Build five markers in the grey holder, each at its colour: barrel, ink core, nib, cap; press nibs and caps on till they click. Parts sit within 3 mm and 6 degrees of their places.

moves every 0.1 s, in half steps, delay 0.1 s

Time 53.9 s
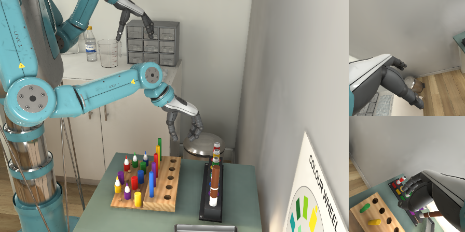C527 R502627457501600500598499519029t515525624i524568625m506569625e422579405 L465577545500600500406500466096t515512623i521394624m504394625e397582556

R422526503502502501500
R441532503
R468532501
R488530500499500502500
R498518499
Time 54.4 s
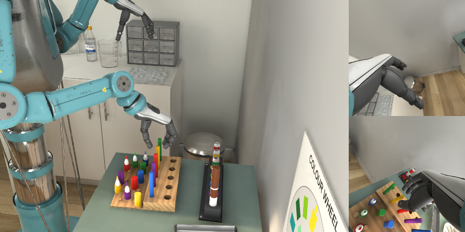C527 R489634458500600500598500518029t515525624i524568625m506569625e411580404 L465577545500600500406500466096t515512623i521394624m504394625e397582556

hold
R502500501
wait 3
Rt500506500i499495500m500495500
hold
Rt500506500i500494500m500495500
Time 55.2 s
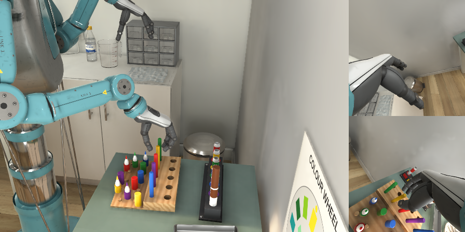C527 R489635458500600500598500518022t515528624i524565626m506565625e411580405 L465577545500600500406500466096t515512623i521394624m504394625e397582556

Rt500505500i500494500m500495500
Rt500504500i500495500m500495500
Rt500504500i500494500m500495500
Rt500505500i500494500m500495500
Rt500505500i500494500m500495500
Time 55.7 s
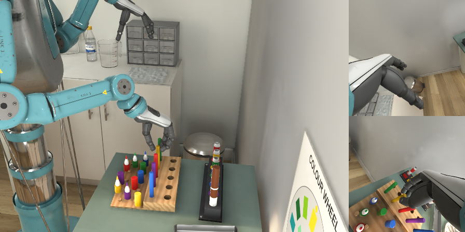C527 R489635458500600500598500518009t515534625i524558626m506559625e411580405 L465577545500600500406500466096t515512623i521394624m504394625e397582556

Rt500505500i500494500m500495500
Rt500500499i500498500m500494500
Rt501505498i499497498m500498498
Rt501511496i498495497m500497497
Rt502517495i498494497m499496497
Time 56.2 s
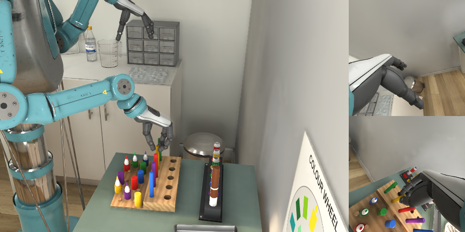C527 R489635458500600500598500518003t515536624i524553625m507555625e411580405 L465577545500600500406500466096t515512623i521394624m504394625e397582556

hold
R500488500t502513496
R500466500t501512496i498493497m500494497e509492486
R504438500
R512414500500498500500
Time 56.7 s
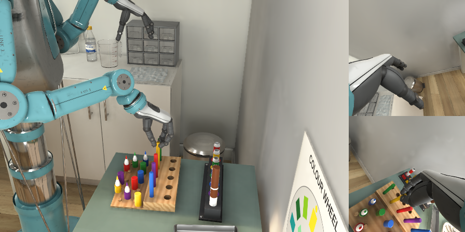C527 R489630458500600500598500518001t515538624i524554625m506555625e411580403 L465577545500600500406500466096t515512623i521394624m504394625e397582556

R529406499
R553412498500498500500
R575432497
R592456496500498500500
R604476497
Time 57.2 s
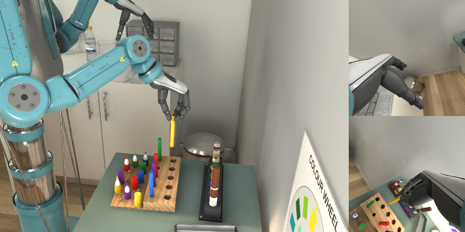C527 R505608457500600500598500520002t515538624i524554625m506555625e429575403 L465577545500600500406500466096t515512623i521394624m504394625e397582556

R608490497500498500500
R601498497
R591502498
R569510499
R539520498499498497500
